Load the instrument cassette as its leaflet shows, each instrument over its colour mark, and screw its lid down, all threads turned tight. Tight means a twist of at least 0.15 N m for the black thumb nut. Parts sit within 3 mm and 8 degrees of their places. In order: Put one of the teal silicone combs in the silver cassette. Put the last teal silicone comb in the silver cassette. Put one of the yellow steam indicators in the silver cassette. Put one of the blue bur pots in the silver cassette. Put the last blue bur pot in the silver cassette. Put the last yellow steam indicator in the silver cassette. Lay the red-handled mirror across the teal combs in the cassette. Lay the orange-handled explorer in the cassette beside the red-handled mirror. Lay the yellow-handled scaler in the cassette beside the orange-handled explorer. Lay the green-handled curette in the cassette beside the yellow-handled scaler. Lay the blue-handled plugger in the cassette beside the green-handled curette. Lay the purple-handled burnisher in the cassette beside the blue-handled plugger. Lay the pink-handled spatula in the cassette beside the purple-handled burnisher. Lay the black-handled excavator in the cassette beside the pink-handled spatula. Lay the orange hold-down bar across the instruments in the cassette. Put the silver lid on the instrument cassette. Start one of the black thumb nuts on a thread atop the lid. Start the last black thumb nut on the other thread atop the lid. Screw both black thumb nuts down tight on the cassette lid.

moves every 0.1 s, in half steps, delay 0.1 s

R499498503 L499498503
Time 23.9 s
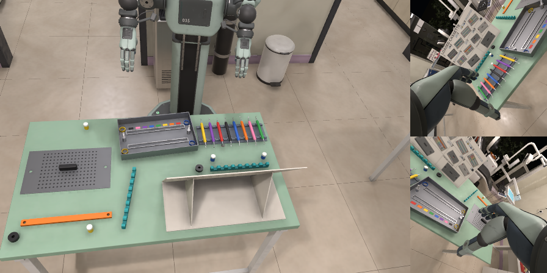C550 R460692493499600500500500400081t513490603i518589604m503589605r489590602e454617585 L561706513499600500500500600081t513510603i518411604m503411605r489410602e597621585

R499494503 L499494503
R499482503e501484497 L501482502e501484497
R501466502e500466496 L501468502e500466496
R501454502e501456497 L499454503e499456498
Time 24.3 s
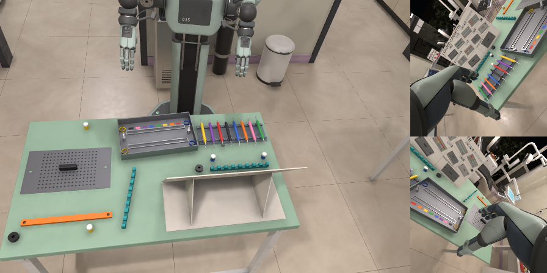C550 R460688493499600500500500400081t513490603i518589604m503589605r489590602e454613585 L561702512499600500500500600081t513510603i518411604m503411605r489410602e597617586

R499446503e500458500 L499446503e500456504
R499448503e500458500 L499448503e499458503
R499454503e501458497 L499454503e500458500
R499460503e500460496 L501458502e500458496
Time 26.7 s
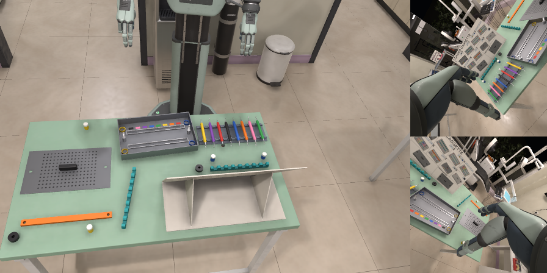C550 R460666493499600500500500400081t513489603i520589604m505589605r492534557e454590585 L561680513499600500500500600081t513510603i518411604m503411605r489410602e597595585

Rr500500499 B505494507
B511485515
B519476524
B526469533
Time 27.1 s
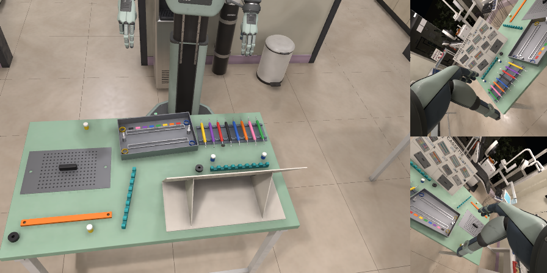C550 R461665488499600499504499400081t513489603i520589604m505589605r492534556e449591577 L561679511499600500496500600081t513510603i518411604m503411605r489410602e593595584

B532463540
R495502496 B536457546
B540453551
B543450555
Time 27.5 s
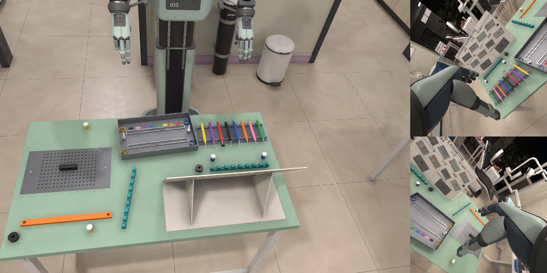C550 R460666468499600500515500401081t513489603i520589604m505589605r492534556e441591560 L557680503499600500485499599081t513510603i518411604m503411605r489410602e583595580

B544448556
B544448556
B542450554
B540453551
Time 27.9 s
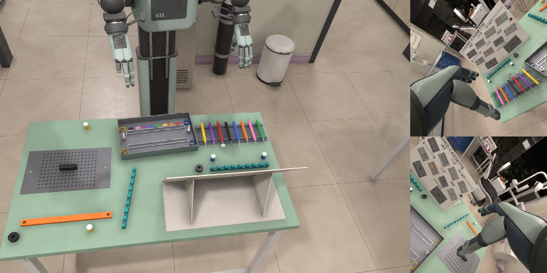C550 R465666441499600500531500405081t513489603i520589604m505589605r492534556e431590530 L555680492499600500468500595081t513510603i518411604m503411605r489410602e568595573

B536457546
B532463540
B525469533
B519476525
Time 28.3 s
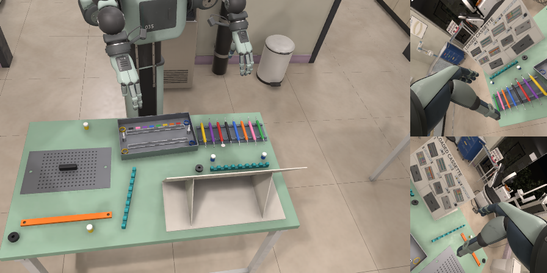C550 R472666419500600500544500410081t513489603i520589604m505589605r492534556e426590499 L554680481499600500455499589081t513510603i518411604m503411605r489410602e554595564

B512485516
B506494507
hold
hold
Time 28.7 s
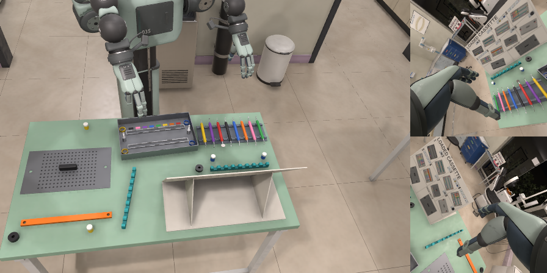C550 R474666415500600500547500412081t513489603i520589604m505589605r492534556e426590493 L554680480499600500453499588081t513510603i518411604m503411605r489410602e552595562

hold
hold
hold
hold
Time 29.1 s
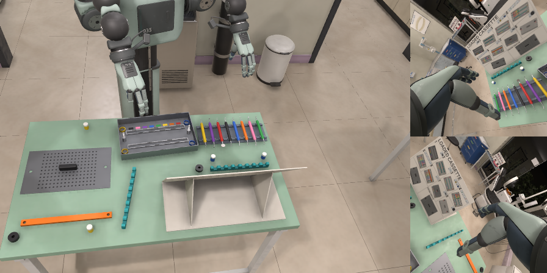C550 R475666416499600499547500412081t513489603i520589604m505589605r492534556e426590493 L555680480499600500453500588081t513510603i518411604m503411605r489410602e552595561

hold
hold
R497514499500494500500t500501500i500496501m500499500 L511512512500504500500e529514503
R495534491500486500500t500504501i500493501m500495500 L525530521500506500500e559534510
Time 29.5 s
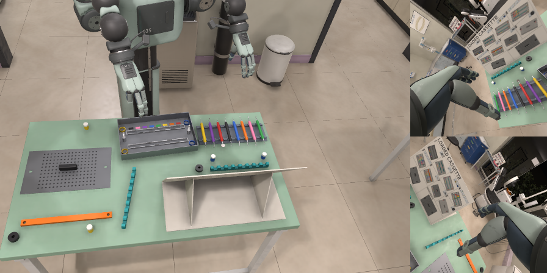C550 R474667415499600499549500413081t513490603i520588605m505589605r492534556e426591492 L555680481499600500454500589081t513510603i518411604m503411605r489410602e554596562

R493556483500478500500t500508501i500490501m500492500 L542550528500510500500e592560520
R493570479500472500500t500510501i500489500m500490500 L553560533499514498500e611588535
R492582475500468500500t500511500i500489500m500489500 L560570541499516498500e615614553
R490586476499464498500t500511500i500489500m500489500 L564574545499516498500e606638564
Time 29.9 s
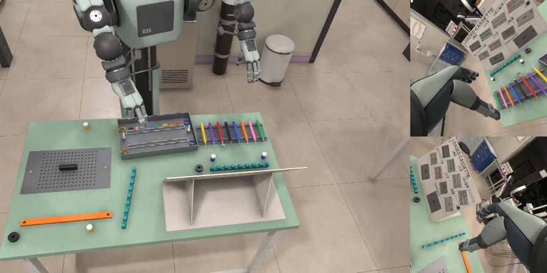C550 R473679411499600500562500422067t513498605i520576605m505580605r492534556e424594483 L564691486500600500461500592081t513510603i518411604m503411605r489410602e569607566

R486586478499464498500t500511500i500489500m500488500 L565574547499516498500e584654574
R485588476499464498500t500512500i500489500m500488500 L563574548499516498500e558664580
R486590473497464499500t500512500i500489500m500488500 L563576548500516500500e529660577
R485590472498464501500t500511500i500495500m500489500 L564576545500516500500e504640572
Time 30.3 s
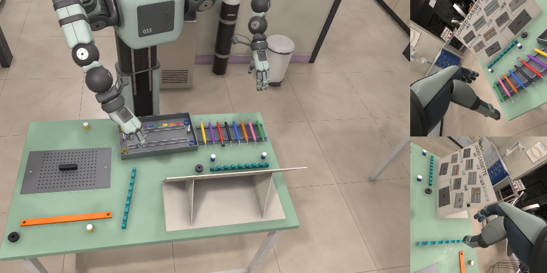C550 R471700404500600499583500444037t513514605i520561606m505564605r492534556e421608463 L580710497499600500474500596081t513510603i518411604m503411605r489410602e589648586

R486590473500464500500t500505500i500496500m500495500 L561572543501516497500
R486590473500464500500t500503500m500496500 L554564539501514497500
R486590473499464498500t500499500m500499500 L543552531499512498500
R486590473499464498500t500509498i500494499m500494498r500500499 L531536525499508498500
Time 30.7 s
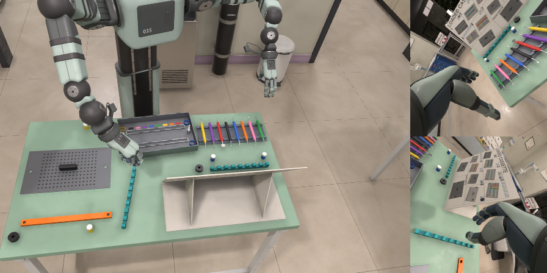C550 R469718399499600499594500465026t513519605i520558606m505558605r492534556e421620453 L591724505499600500483500598081t513510603i518411604m503411605r489410602e586666595

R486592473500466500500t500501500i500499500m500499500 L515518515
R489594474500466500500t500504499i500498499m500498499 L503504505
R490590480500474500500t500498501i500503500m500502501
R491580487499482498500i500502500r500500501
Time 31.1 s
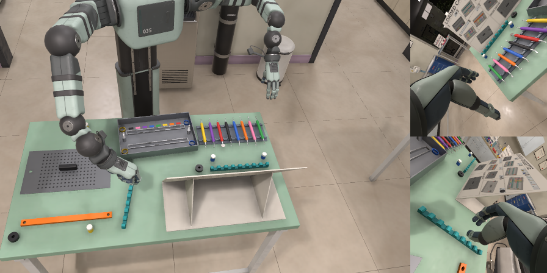C550 R467740392500600499600500492020t513523604i520555605m505555605r492534555e423648442 L594728507500600499485501599081t513510603i518411604m503411605r489410602e584673598

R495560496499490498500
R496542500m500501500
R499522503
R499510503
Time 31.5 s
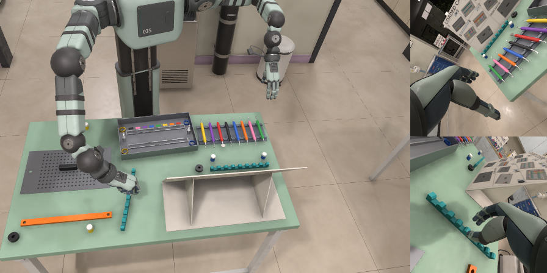C550 R466750392500600499600500496023t513521605i520557605m505557605r492534556e424658441 L594727507500600499485501599081t513510603i518411604m503411605r489410602e584673598

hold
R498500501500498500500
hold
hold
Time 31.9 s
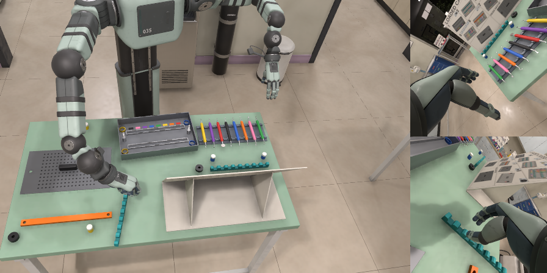C550 R466751391500600499600500497023t513521605i520557605m505557605r492534556e424659441 L594727507500600499485501599081t513510603i518411604m503411605r489410602e584672598

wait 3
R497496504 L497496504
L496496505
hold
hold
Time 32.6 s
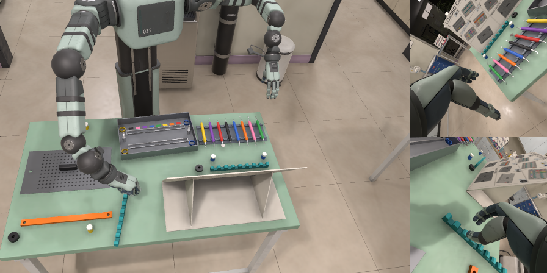C550 R466750392500600499600500497023t513521605i520557605m505557605r492534556e424659441 L594727507500600499485501599081t513510603i518411604m503411605r489410602e584673598

hold
R496482502
R496464502
R498456501
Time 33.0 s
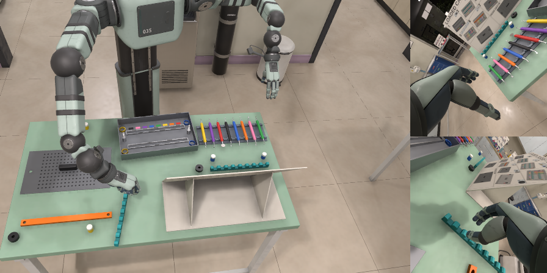C550 R466748392500600499600500497023t513521605i520557605m505557605r492534556e424658441 L594727507500600499485501599081t513510603i518411604m503411605r489410602e584673598

R499462503
R499476503
hold
hold
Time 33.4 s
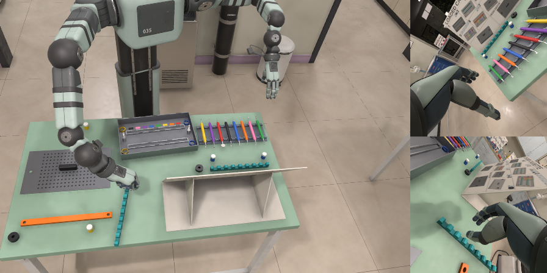C550 R466742392500600499600500497023t513521605i520557605m505557605r492534556e423651441 L594727507500600499485501599081t513510603i518411604m503411605r489410602e584673598

hold
B501496500
B505484500
B509470500
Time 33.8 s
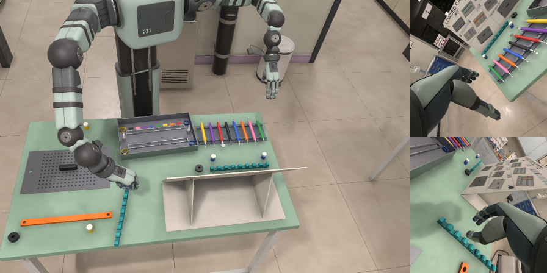C550 R466741391500600499600500497023t513521605i520557605m505557605r492534556e423651441 L594727507500600499485501599081t513510603i518411604m503411605r489410602e584673598

B511463499
B510467499
B506481499
hold
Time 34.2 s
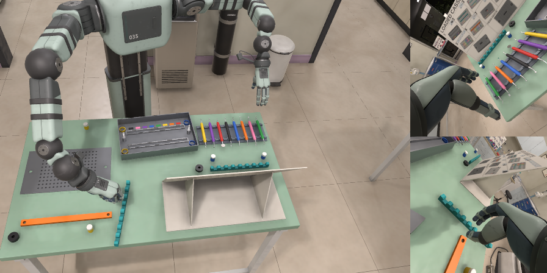C550 R453743379501600500600499497023t513521605i520557605m505557605r492534556e412652431 L581726494501600500486500599081t513510603i518411604m503411605r489410602e574672587

hold
hold
hold
hold
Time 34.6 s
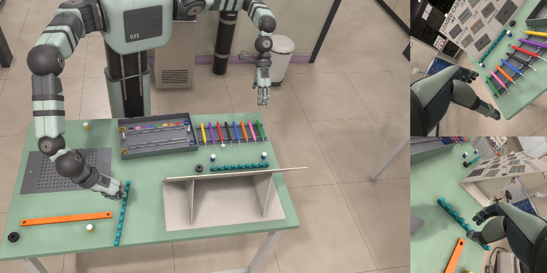C550 R456741382500600499600500497023t513521605i520557605m505557605r492534556e412651430 L584728497499600498485501599081t513510603i518411604m503411605r489410602e572674587

hold
hold
hold
hold
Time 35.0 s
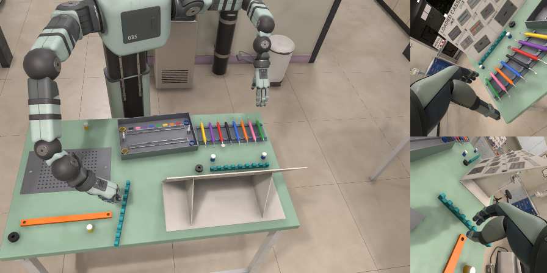C550 R454742380500600500600500497023t513521605i520557605m505557605r492534556e411651430 L582727495500600499486501599081t513510603i518411604m503411605r489410602e573673587

R510492502
R520490494
R530494489
R538504487
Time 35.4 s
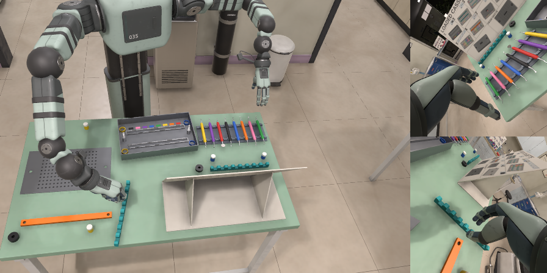C550 R459740379500600499600500497023t513521605i520557605m505557605r492534556e414652430 L582727496500600499485501599081t513510603i518411604m503411605r489410602e573673587

R531522491
R518538495
R506540499
R499532503
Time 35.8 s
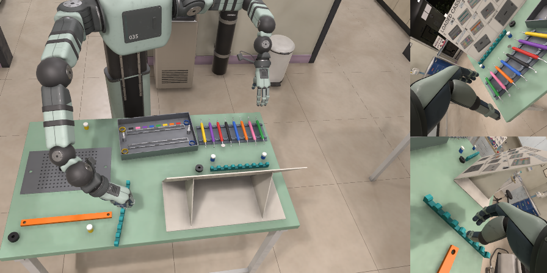C550 R464746377500600500600500497023t513521605i520557605m505557605r492534556e417659430 L583727496500600499485501599081t513510603i518411604m503411605r489410602e573673587

R496518502
R498508501
hold
R499500503
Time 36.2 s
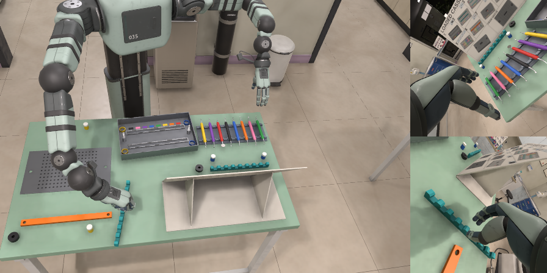C550 R464750377500600499600500497023t513521605i520557605m505557605r492534556e417664430 L582727496500600499485501599081t513510603i518411604m503411605r489410602e573673587

R497500504
hold
hold
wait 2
R498508501502498499500
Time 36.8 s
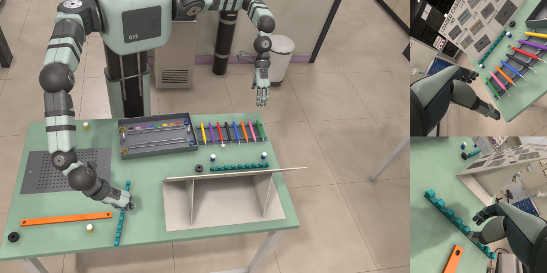C550 R464750377500600499600500497023t513521605i520557605m505557605r492534556e417664430 L583727496500600499485501599081t513510603i518411604m503411605r489410602e573673587

R496520500
R494526501
R496522502
R497518504
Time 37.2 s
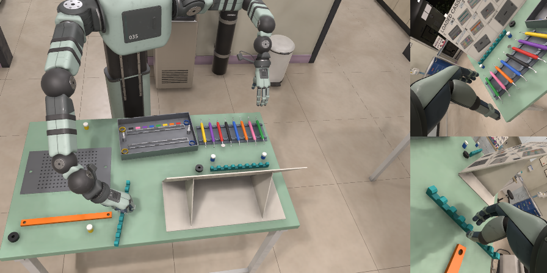C550 R463754377501600500600499498023t513521605i520557605m505557605r492534556e417669430 L583727496500600499485501599081t513510603i518411604m503411605r489410602e573673587

R499512503
hold
hold
hold
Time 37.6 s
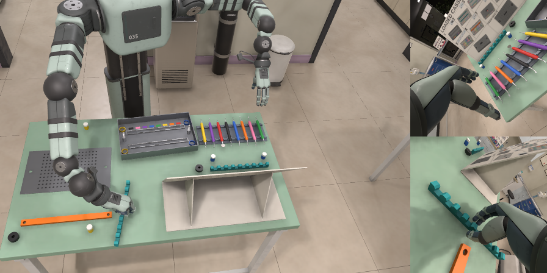C550 R463757377501600500600499498023t513521605i520557605m505557605r492534556e418673431 L583727496500600499485501599081t513510603i518411604m503411605r489410602e573673587

Rt500505500i500497500m500497500
Rt500506500i500496500m500495500
Rt500506500i500496500
Rt500505500i500496500m500495500
Rt500505500i500496500m500495500
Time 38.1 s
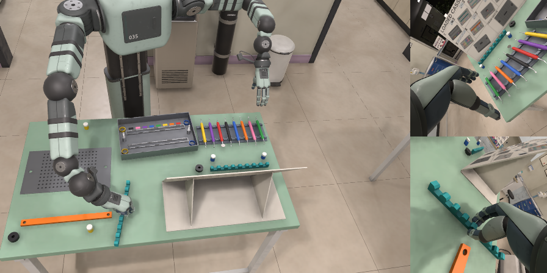C550 R463757377501600500600499498013t513527605i520553605m505553605r492534556e418673431 L583727496500600499485501599081t513510603i518411604m503411605r489410602e573673587

Rt500505500i500496500m500495500
Rt500500499i500495500m500500499
Rt500503499i500499500m500498499
Rt500508497i500498499m500497498r500500499
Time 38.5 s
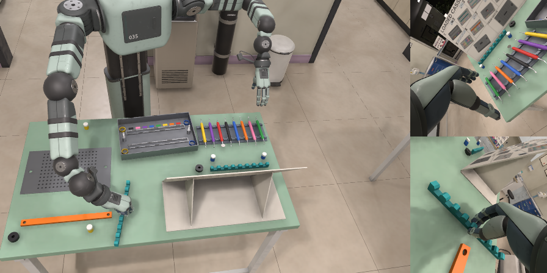C550 R463757377501600500600499498009t513528605i520550606m505550606r492534556e418673431 L583727496500600499485501599081t513510603i518411604m503411605r489410602e573673587

Rt501513496i499497498m500495498r500500497
Rt501514496i499495498m499494498
hold
R497488504r500500498
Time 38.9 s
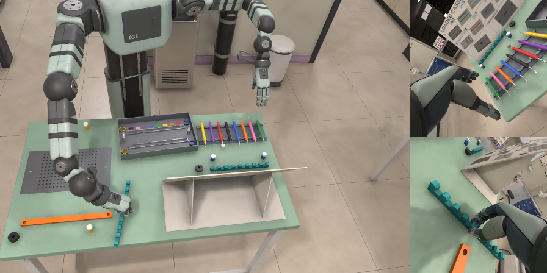C550 R463757377501600500600499498008t513530604i520550605m505550605r492534553e418673431 L583727496500600499485501599081t513510603i518411604m503411605r489410602e573673587

R497470504r500500498
R501448506500502500500r500500498
R503428514500506500500
R509426531500514500500r500500498
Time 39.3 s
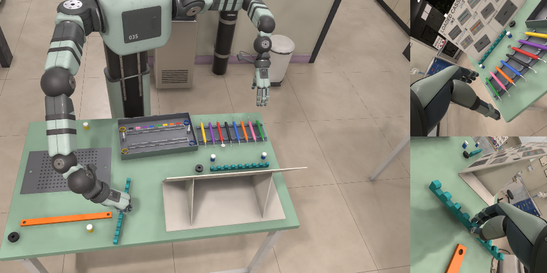C550 R464749378501600500600499497007t513530605i520550605m505550605r492534551e417660430 L583727496500600499485501599081t513510603i518411604m503411605r489410602e573673587

R514440553500524500500
R517460568500532500500
R517480572502536499500i499494498m500493497r500501498
R520494573503536501500
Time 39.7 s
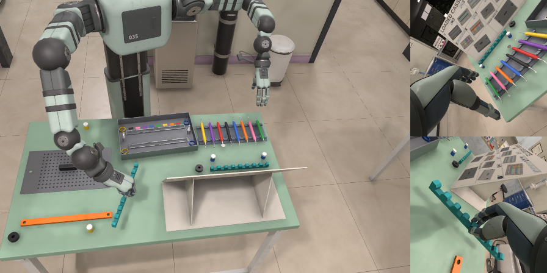C550 R466739387501600499598499481007t513530605i520550605m505550605r492534550e418642432 L583727496500600499485501599081t513510603i518411604m503411605r489410602e573673587

R520500573503534501500
R520500573500534500500
R520500573500536500500r500501499e519470515
R521498575500536500500
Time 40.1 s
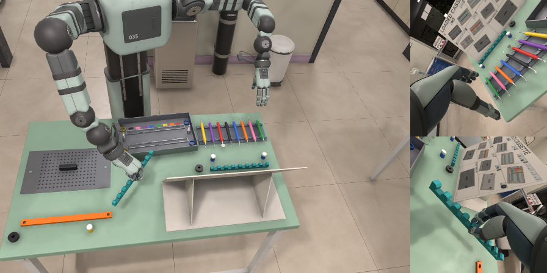C550 R471738402501600500590499456007t513530605i520550605m505550605r492535548e422631436 L583727496500600499485501599081t513510603i518411604m503411605r489410602e573673587

R520498573500536500500
R520498573500536500500
R520498573500536500500
R520500573500536500500
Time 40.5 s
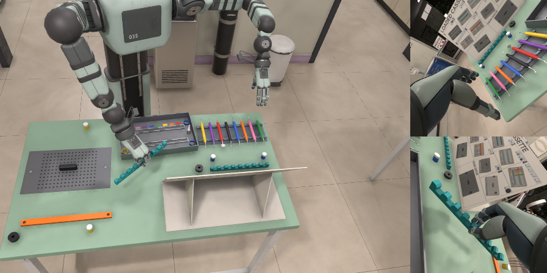C550 R476738418501600500575499434007t513530605i520550605m505550605r492536547e429626440 L583727496500600499485501599081t513510603i518411604m503411605r489410602e573673587

R520500573502536499500
R520500573502536499500
R520500573501536502500
R520504573501538502500e596518563
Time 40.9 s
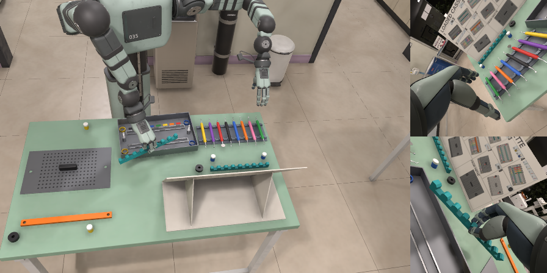C550 R481739433501600500555500416007t513530605i520550605m505550605r492536547e446624448 L583727496500600499485501599081t513510603i518411604m503411605r489410602e573673587

R519510571500538500500e579536547
R515526564499534498500e566560527
R512544548499528498500e550580505
R506552533500518500500e532584492
